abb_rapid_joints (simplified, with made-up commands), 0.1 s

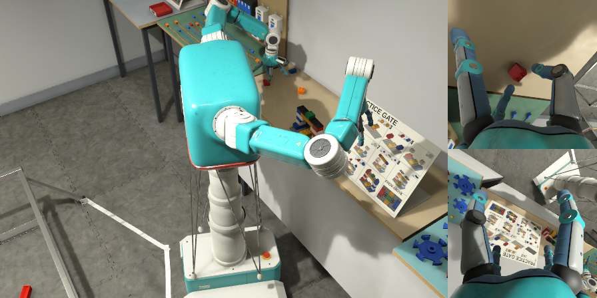R joints 86 75 -50 111 -68 110 143, 382 -293 409, -1 0 -100, -15 99 0, 126, tips 0 -73 123, 72 0 123, 0 72 123, -72 0 123. L joints 16 92 -45 100 -91 65 -81, 302 557 61, -9 -1 -100, -7 -100 1, 44, tips 0 29 123, 92 0 112, 0 -29 123, -96 0 109. Torso joints 503. Base. Camera -108 -1381 1375, 6 74 -67, 99 -13 -5
T_ROB_R: MoveAbsJ [86.1,74.7,-50.2,111.3,-67.6,109.6,142.7], v10, fine, tool0;
T_ROB_R: g_MoveTo 126.1;
T_ROB_R: Set_thumb [0.0,-72.6,123.2];
T_ROB_R: Set_index [72.4,0.0,123.3];
T_ROB_R: Set_middle [0.0,72.4,123.3];
T_ROB_R: Set_ring [-72.4,0.0,123.3];
T_ROB_L: MoveAbsJ [15.7,92.2,-44.8,100.3,-91.0,64.7,-80.5], v10, fine, tool0;
T_ROB_L: g_MoveTo 44.1;
T_ROB_L: Set_thumb [0.0,28.5,123.0];
T_ROB_L: Set_index [92.1,0.0,112.1];
T_ROB_L: Set_middle [0.0,-29.0,123.3];
T_ROB_L: Set_ring [-96.3,0.0,108.5];
Set_torso [502.7];
Set_base [0.0,0.0,0.0];

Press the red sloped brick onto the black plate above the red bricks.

T_ROB_R: Set_thumb [0.0,-72.5,123.2];
T_ROB_R: Set_index [72.3,0.0,123.3];
T_ROB_R: Set_ring [-72.3,0.0,123.3];
T_ROB_L: MoveAbsJ [14.7,90.7,-45.6,96.3,-91.0,63.4,-79.9], v200, fine, tool0;
T_ROB_L: g_MoveTo 44.2;
T_ROB_L: Set_thumb [0.0,28.6,123.0];
T_ROB_L: Set_index [96.1,0.0,108.2];
T_ROB_L: Set_middle [0.0,-29.1,123.2];
T_ROB_L: Set_ring [-96.3,0.0,108.7];
